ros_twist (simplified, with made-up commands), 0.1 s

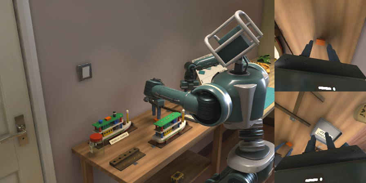R 429 -229 115, 0 0 -100, -69 -73 0, 32. L 531 -26 38, 0 0 -100, 94 -35 0, 47. Base. Camera -478 1213 817, 64 -68 -36, -73 -68 -2

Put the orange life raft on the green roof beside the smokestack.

right_twist: {linear: {x: 0.050, y: -0.224, z: -0.044}, angular: {x: -0.03, y: -0.01, z: 0.58}}
right_gripper: {position: 0.032}
left_twist: {linear: {x: 0.000, y: 0.000, z: 0.000}, angular: {x: 0.00, y: 0.00, z: 0.00}}
left_gripper: {position: 0.047}
cmd_vel: {linear: {x: 0.000, y: 0.000}, angular: {z: 0.00}}
